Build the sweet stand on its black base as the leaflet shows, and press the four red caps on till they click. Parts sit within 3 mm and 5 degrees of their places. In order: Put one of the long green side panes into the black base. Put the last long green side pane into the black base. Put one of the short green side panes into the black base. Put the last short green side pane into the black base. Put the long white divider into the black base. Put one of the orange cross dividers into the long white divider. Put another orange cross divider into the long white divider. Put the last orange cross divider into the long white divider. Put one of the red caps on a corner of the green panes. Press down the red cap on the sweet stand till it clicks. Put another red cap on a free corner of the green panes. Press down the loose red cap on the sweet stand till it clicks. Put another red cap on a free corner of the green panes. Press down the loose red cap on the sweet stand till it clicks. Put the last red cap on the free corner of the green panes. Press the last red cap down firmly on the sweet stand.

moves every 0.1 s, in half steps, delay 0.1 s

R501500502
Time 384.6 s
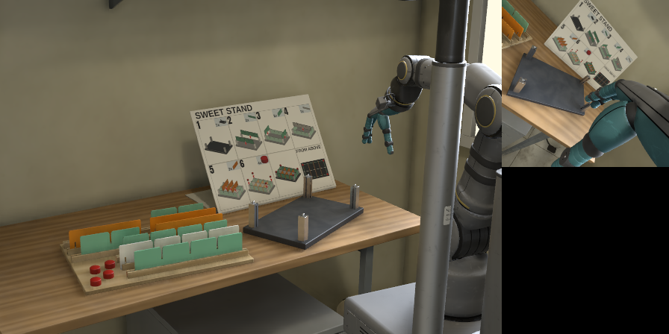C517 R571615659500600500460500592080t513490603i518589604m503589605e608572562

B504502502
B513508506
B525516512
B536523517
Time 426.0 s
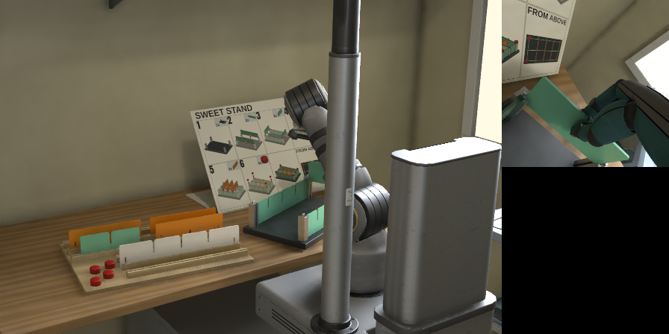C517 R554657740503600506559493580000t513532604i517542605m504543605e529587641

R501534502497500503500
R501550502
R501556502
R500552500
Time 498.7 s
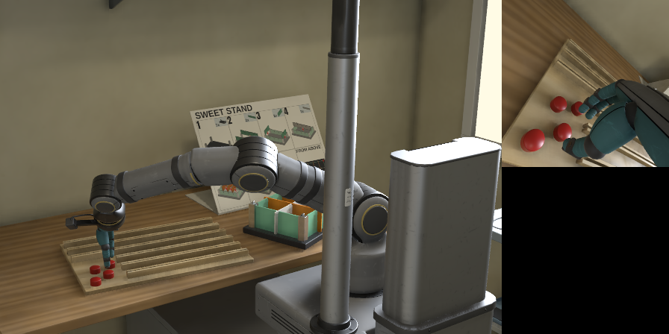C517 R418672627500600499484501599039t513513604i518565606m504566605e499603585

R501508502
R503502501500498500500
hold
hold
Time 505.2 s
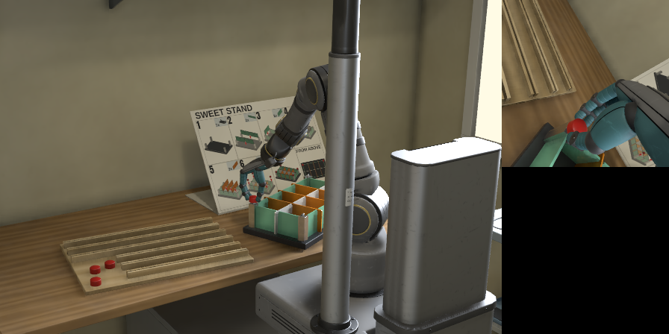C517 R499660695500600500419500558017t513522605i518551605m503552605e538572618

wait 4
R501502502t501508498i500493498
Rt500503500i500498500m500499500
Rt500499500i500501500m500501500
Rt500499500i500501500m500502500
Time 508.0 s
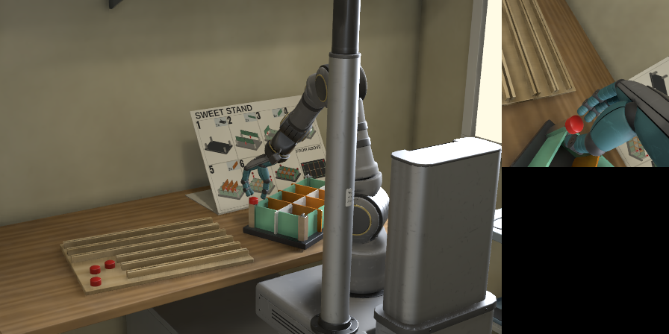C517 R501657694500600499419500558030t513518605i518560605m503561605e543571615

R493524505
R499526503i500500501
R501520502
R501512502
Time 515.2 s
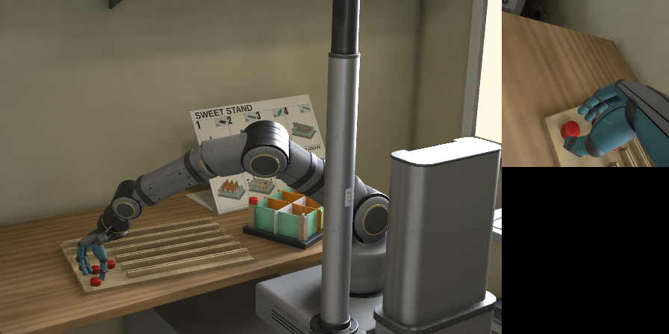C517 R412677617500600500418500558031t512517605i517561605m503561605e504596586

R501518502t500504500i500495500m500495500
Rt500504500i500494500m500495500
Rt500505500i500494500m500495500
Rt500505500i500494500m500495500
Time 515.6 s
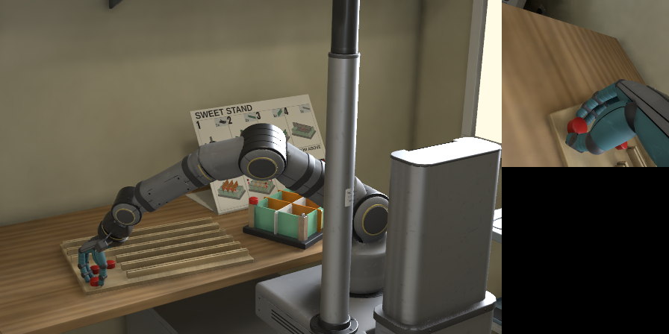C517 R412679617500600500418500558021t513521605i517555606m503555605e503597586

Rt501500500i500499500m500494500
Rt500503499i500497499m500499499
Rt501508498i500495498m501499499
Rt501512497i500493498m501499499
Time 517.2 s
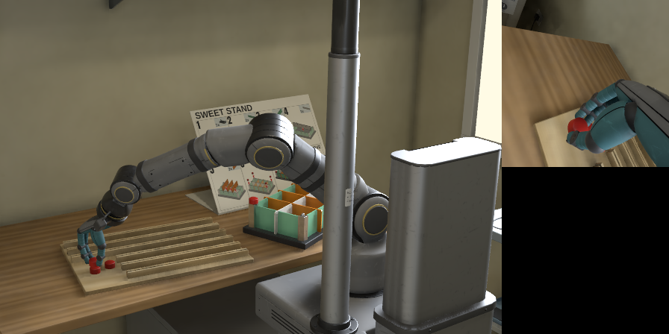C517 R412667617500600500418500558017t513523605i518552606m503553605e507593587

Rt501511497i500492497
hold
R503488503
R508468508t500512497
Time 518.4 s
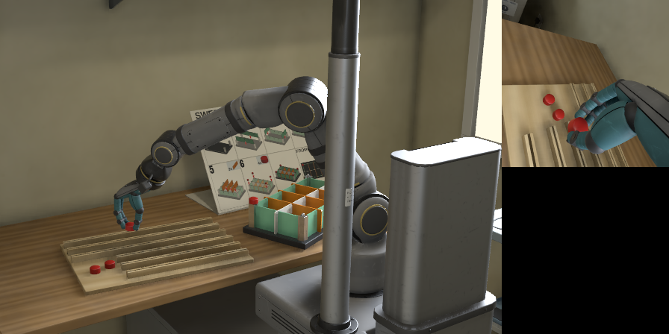C517 R433653634499600500413500549017t512523604i518552605m503553605e523577597

R624498582499484498500
R627498579501482497500
R630498576502482499500
R631498573502482499500
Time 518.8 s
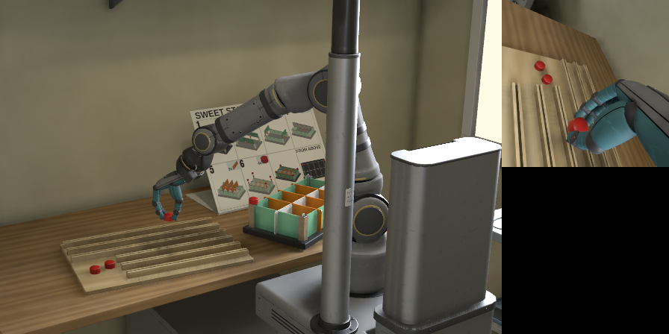C517 R453652647500600500409500541017t512523604i518552605m503553605e538571606

R632500570500484500500
R633500568499484498500e586498514
R635500563499482498500e588502513
R637500557499482498500
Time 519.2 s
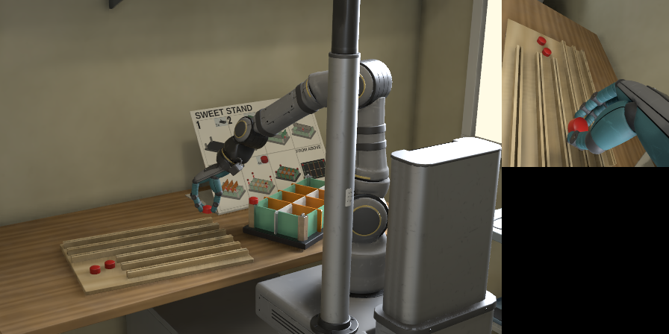C517 R475652658499600500405499532017t512523604i518552605m503553605e553569609

R638500555500482500500
R641502551500482500500
R641502547499482498500
R644504543499484498500
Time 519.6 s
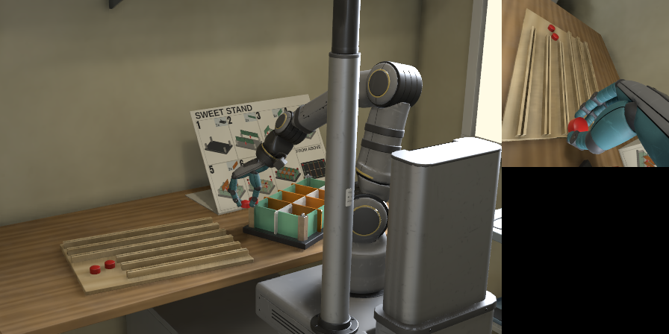C517 R497652666499600500403499523017t512523604i518552605m503553605e568571610

R643506540501484497500
R643512535501484497500t502512497i499493498
R625520530499486498500
R594530521498490496500
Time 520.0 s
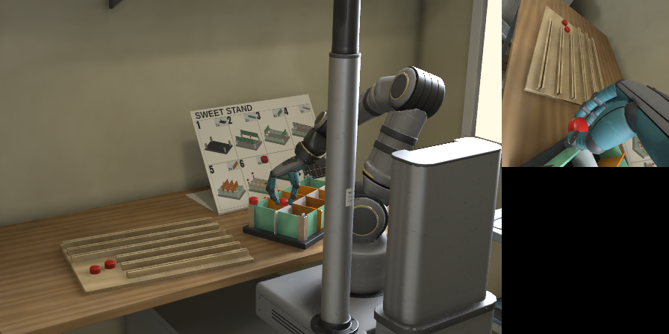C517 R520654672498600500401498514017t513523604i518552605m503553605e579574608

R557530513
R527522508500496496500
hold
hold
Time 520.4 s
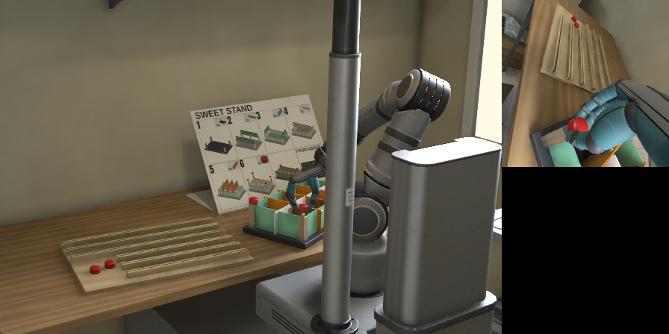C517 R530658673499600500401499510017t513523605i518552605m503553605e583575609

R501500502
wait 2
R500504500
R498508501
R498512501
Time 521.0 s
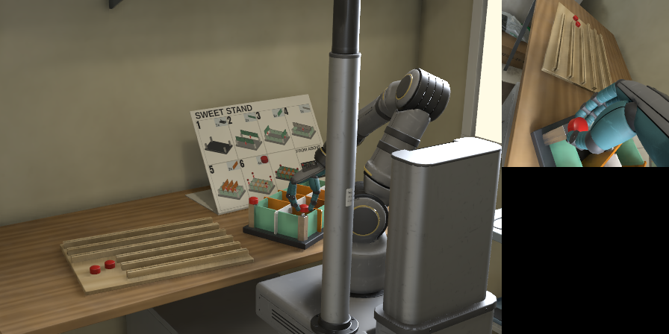C517 R530658673500600500400500510017t513523605i518552605m503553605e582575609

R498512501
R500512500
R500510500
hold
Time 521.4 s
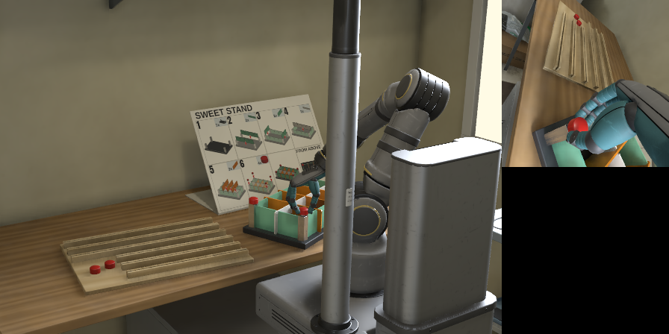C517 R530660673500600500400500510017t513523605i518552605m503553605e582576610

hold
hold
hold
hold
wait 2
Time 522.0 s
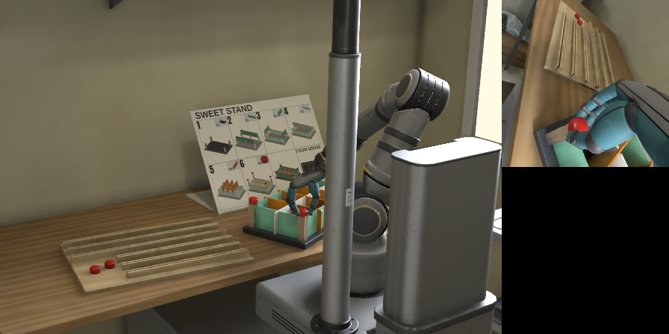C517 R530661673500600500400500510017t513523604i518552605m503553605e582576611

R498502501
hold
hold
hold
Rt500506499i500496499m500498500
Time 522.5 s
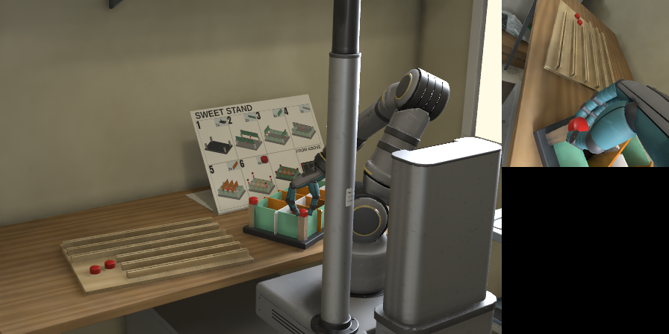C517 R530661673500600500400500510017t513523605i518552605m503553605e582576611

R501502502t500501500i500500501m500500501
Rt500499500i500501500m500501500
Rt500498500i500501500m500502500
Rt500498500i500502499m500502499
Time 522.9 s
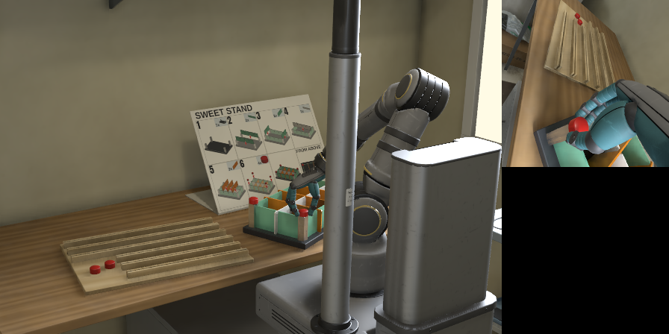C517 R530661673500600500400500510019t513522605i518553606m503554606e582576611

R498498501t500497500i500503500m500503500
R498492501t500496500i500507500m500505500
R497484499t500498500i500506500m500505500
R497476499
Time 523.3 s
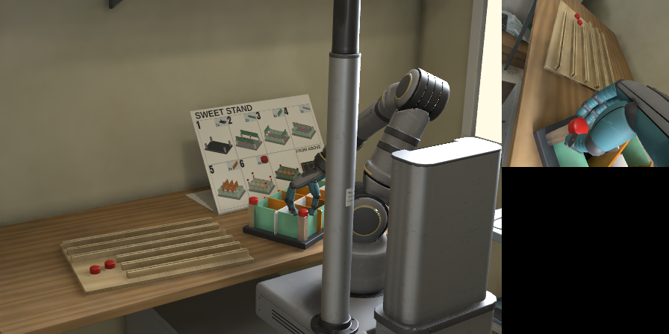C517 R530661673500600500400500510027t513518605i518558606m503558605e582576611

R502470499
R522476500
R539488501
R537502500
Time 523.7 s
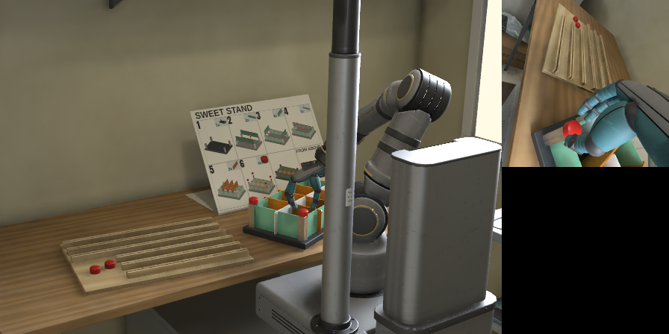C517 R531657673500600500400500510030t513518605i518561606m503561605e583575608

R522512501
R509518501
R503520501
hold
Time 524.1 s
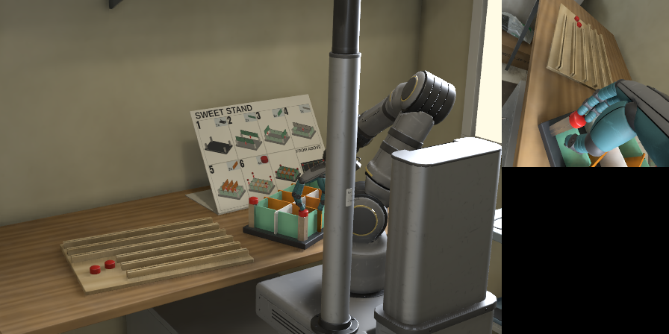C517 R535658672499600500400499510030t513518605i518561605m503561605e585576607

R501514502i500499500
R501502502m501500501
R496490502
R479488502i499499500
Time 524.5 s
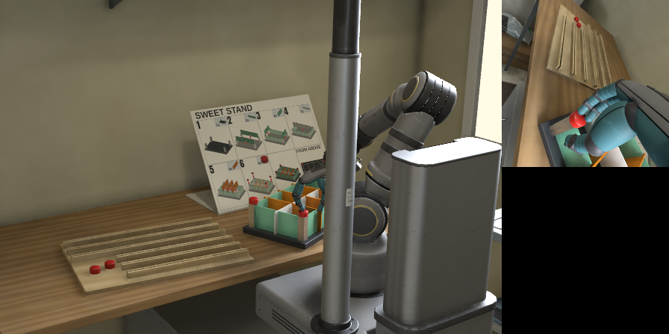C517 R535658672499600500400499510030t513518605i518561605m504561605e585576607

R462492503
R462504503
R477516501
R490524502i501500500
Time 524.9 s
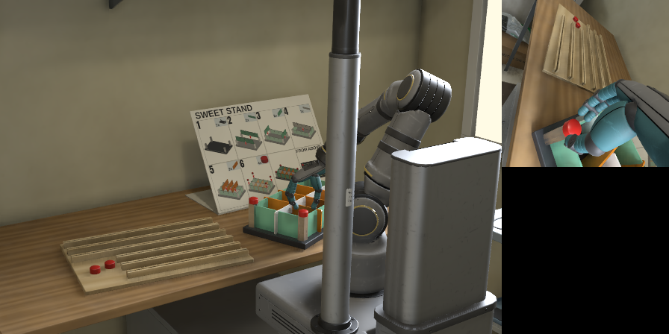C517 R530657673500600500400500510030t513518605i517560605m504561606e583575608

R498526501
R499520503
hold
R500504500
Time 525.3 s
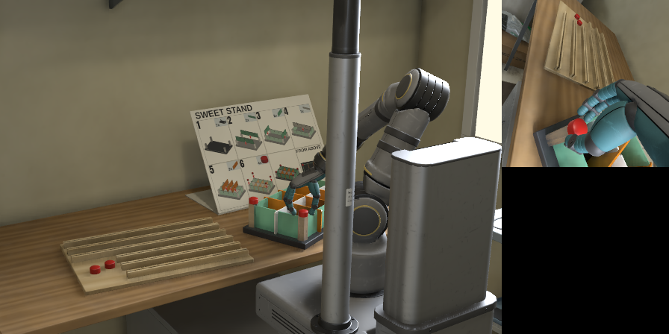C517 R530661673500600500400500510030t513518605i518560605m504561606e582576611

hold
hold
hold
R499500503t500506500i500495500m499494500
hold
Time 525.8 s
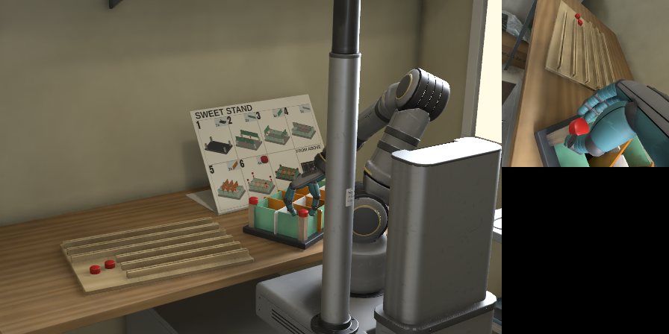C517 R530661673500600500400500510029t513518605i518560605m504561606e582576611

Rt500506500m500494500
Rt500500499i500495500m500494500
Rt500500499i500495500m500494499
Ri500495500m500499499
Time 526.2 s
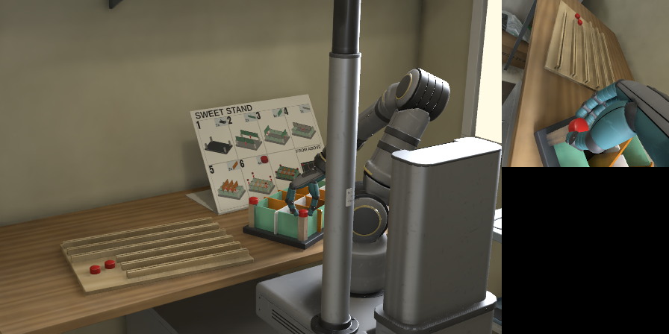C517 R530661673500600500400500510020t513521605i518554605m503554606e582576611

Ri500495500
Rt500503500i499499500m500497499
R501498502t500507499i499497499m500495499
R501496502t500508499i499496498
Rt500509498i500495498m501494498
R501496502t500508498
Rt500509498i500494498
Rt500510498i499493498
Rt500511498m500493498
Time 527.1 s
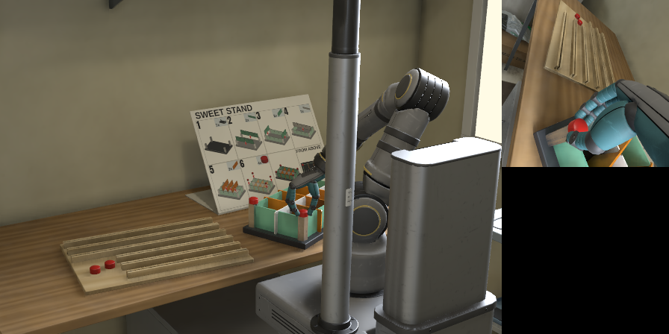C517 R530661673500600500400500510017t513522605i518551605m504553606e582576611

Rt500511497
Rt500506499i500496499m500496499
R501500502t500500499i501500500m500500499
Rt500499500i500501500m500501500
Rt500498500i500502500m500502500
R500498500t500498500i500502500m500502500
R500496500t500497500i500503500m501503500
R498484501t500492500i500510500m500509499
R494468500498502501500i500511500m500510499
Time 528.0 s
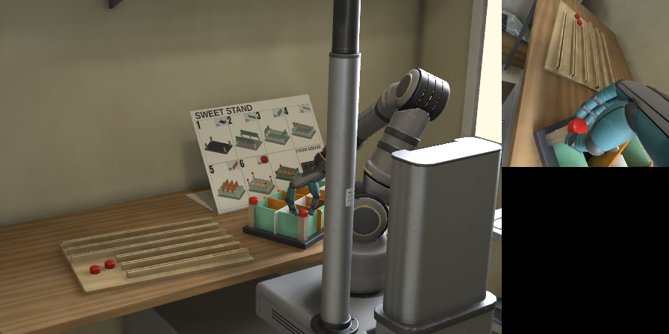C517 R530661673500600500400500510023t513519605i518555606m504556606e582576610

R470458500498508501500t500495500
R429462497500516500500
R393472493500524500500
R369484488500528500500
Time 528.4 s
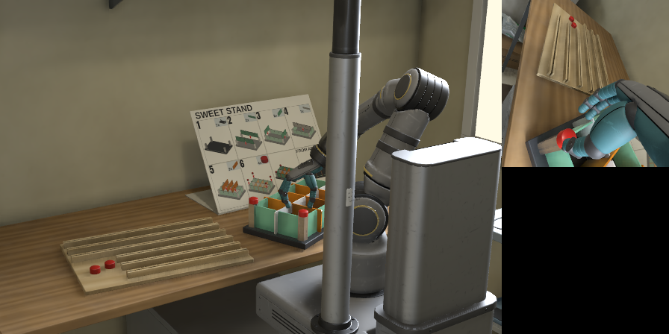C517 R524655673500600500401500515040t513513605i518565606m504566606e578574608

R360492483501532502500
R359496479501532502500t500501500
R357498476501534502500
R358498473501534502500
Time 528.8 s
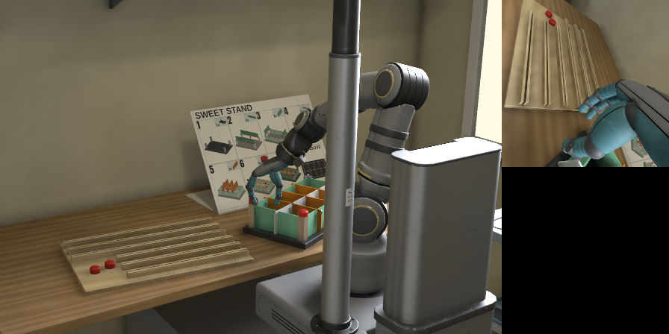C517 R504653671501600500405501530040t513513605i518566606m504566606e570571609

R359500468501534502500
R359500464501534502500
R361500459500534504500
R361500454500534504500
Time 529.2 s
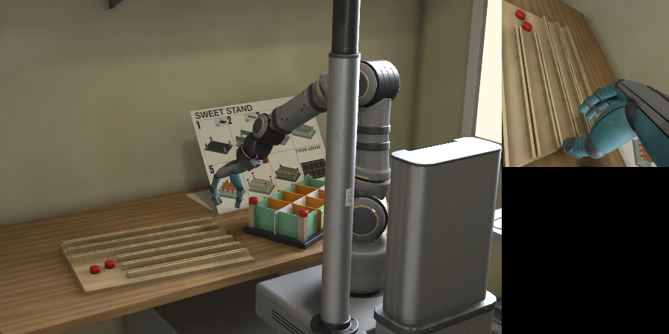C517 R481653667501600500412501548039t513514605i518566606m504566606e555569609

R362500452500532504500
R363500447501532502500
R366500444501534502500e397524472
R367498443501534502500
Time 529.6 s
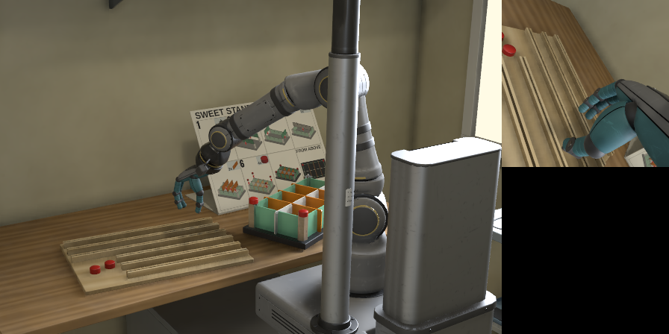C517 R459653659501600499422501563039t513514605i518566606m504566606e540570609

R370498440502534504500
R373500436502534504500
R376506433503534501500
R379514429501532502500
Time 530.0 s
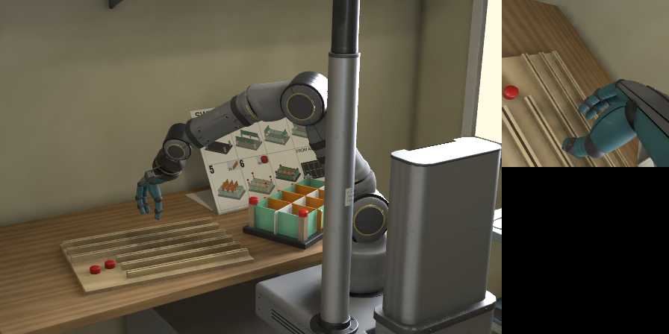C517 R437653650500600500436500577039t513514605i518566606m504566606e523577603

R387530428501530502500
R397546431501528502500
R416564440501524502500
R435580454501518502500
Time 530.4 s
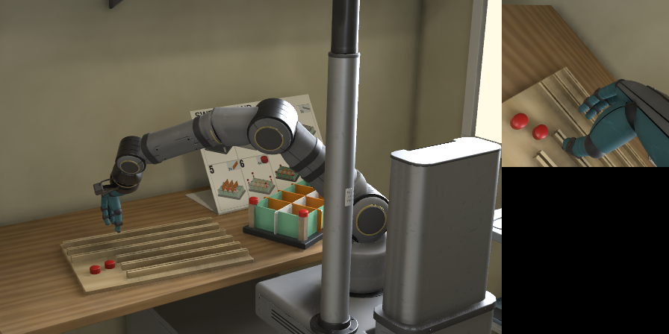C517 R418657639500600500450500587039t513514605i518566606m504566606e506590597

R459584470501512502500
R478574483
R491554493
hold
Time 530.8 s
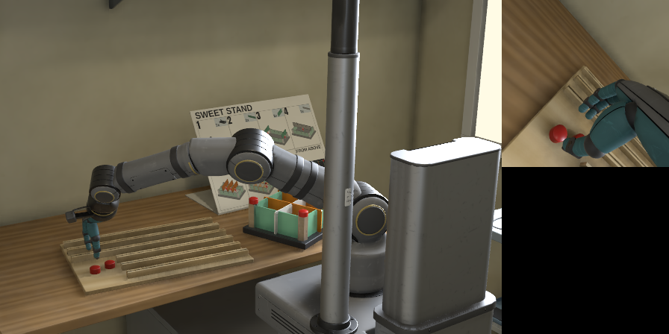C517 R409670633500600501458499591039t513514605i518566606m504566606e497603594

R500512500498500501500
hold
hold
hold
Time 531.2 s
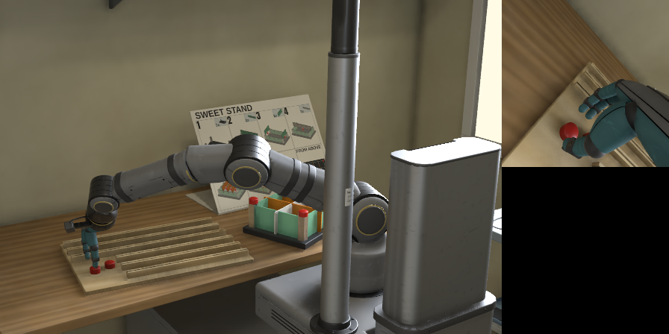C517 R409674632500600500458500591039t513514605i518566606m504566606e496605594

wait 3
R503498503
hold
hold
R501498502
hold
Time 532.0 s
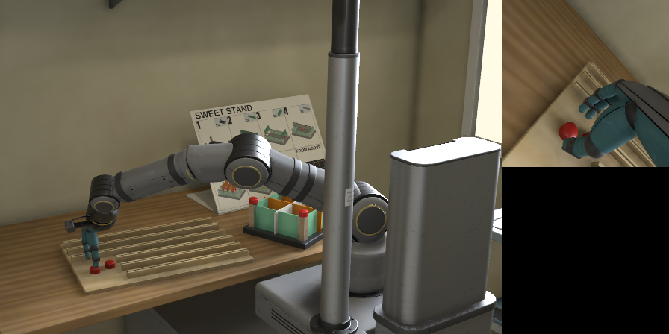C517 R409674632500600500458500591039t513514605i518566606m504566606e496605594

hold
R502512504t500503500i500496500m500497500
R502524506t500505500i500494500m500495500
R504532505i500493500m500495500
R503528503t500505500i500493500m500494500
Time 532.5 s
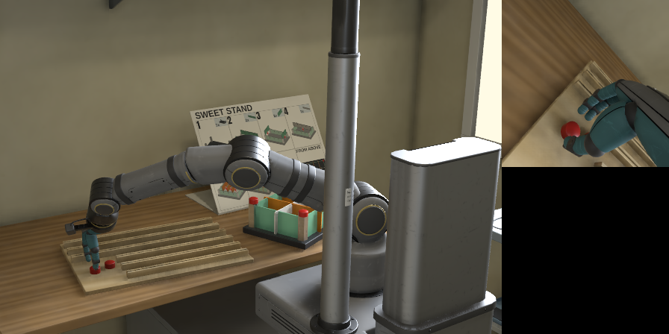C517 R409676633500600500458500591032t513517605i518561606m504563606e496605594

Rt500504500i500493500m500494500
R501508502t500504500i500493500m500494500
Rt499505500i500493500m500494500
Rt499505500m500494500
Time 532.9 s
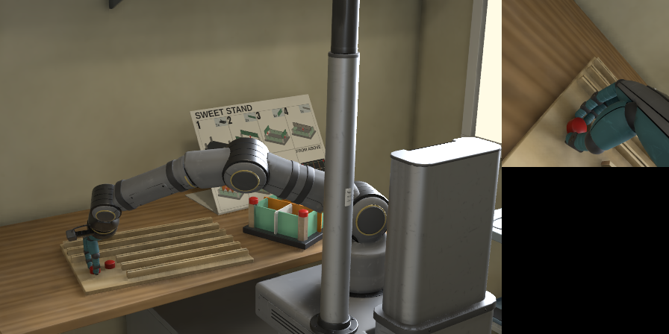C517 R409679633500600500458500591021t513521605i518554606m504556606e496607594

Rt500500499i499498499m500494500
Rt500503499i499495498m500499499
Rt501508498i499493498m500499499
Rt501512498i500492498m500499499
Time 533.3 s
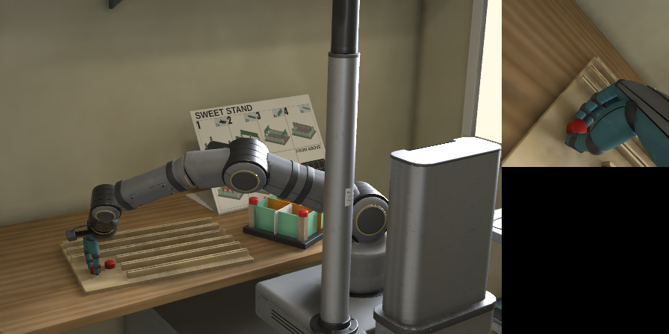C517 R409679633500600500458500591019t513520605i518551606m504552606e495607594

Ri500493498
Rm500498499
R501492502i499493498
R501482502
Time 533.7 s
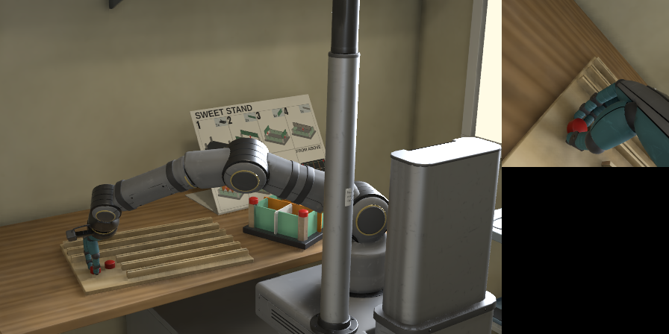C517 R409679633500600500458500591017t513522605i518551606m503553605e495607594

R500466500i499492498m500497499
R500452500
R500442500t501511497
R503440501
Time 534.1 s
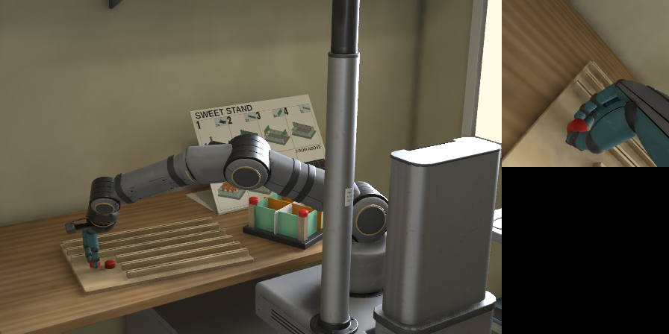C517 R409674633500600500458500591017t513522605i518551606m503552605e496605594

R503456503i499491497
hold
hold
Rt500512497
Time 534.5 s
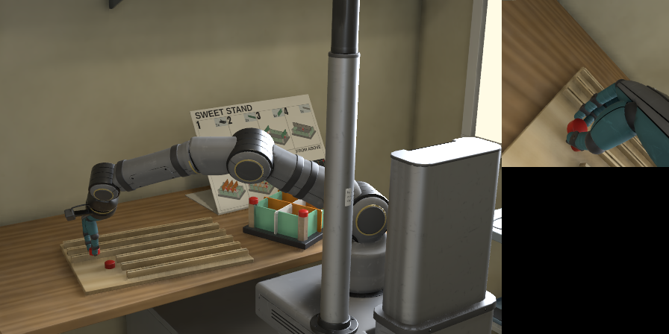C517 R409667633500600500458500591017t513522605i518551606m503552605e498602595

hold
Rt501512497
R503488503
R507470506m501496498
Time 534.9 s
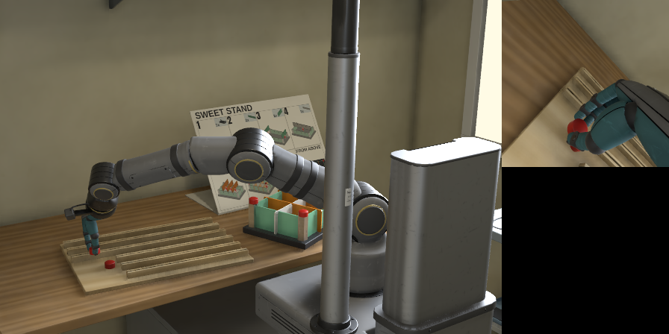C517 R409667633500600500458500591017t512522605i518551606m503553605e498602595

R519450518
R539434536
R562434559
R580444577
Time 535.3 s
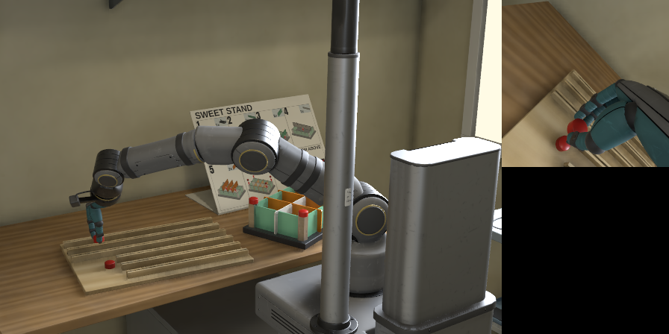C517 R413659636499600500458500591017t512522605i518551606m504552605e500598595

R594460589
R601476594
R604486597
R605494599
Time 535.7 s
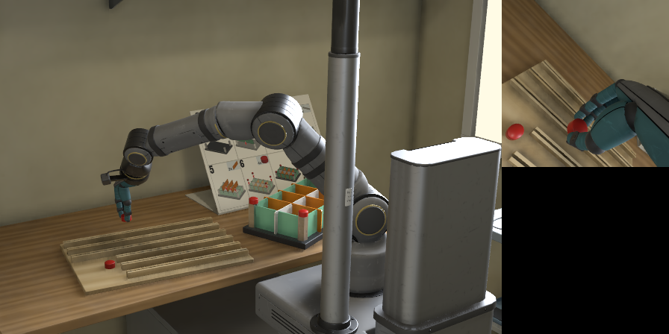C517 R428653650499600500458500591017t512522605i518551606m504552605e510586599

R607496600
R607498600
R607498600
R605500601
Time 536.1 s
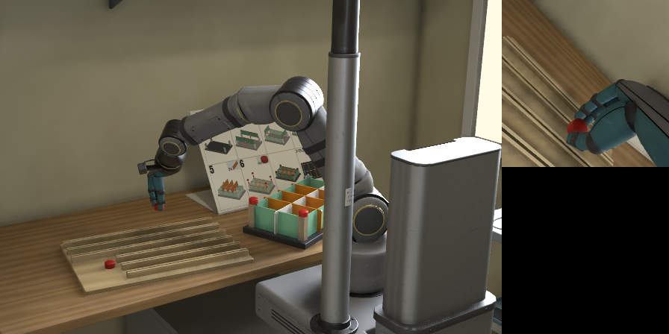C517 R445652666499600500458500591017t512522605i518551606m504552605e520578604

R605500601
R605500599
R607498598
R607498598
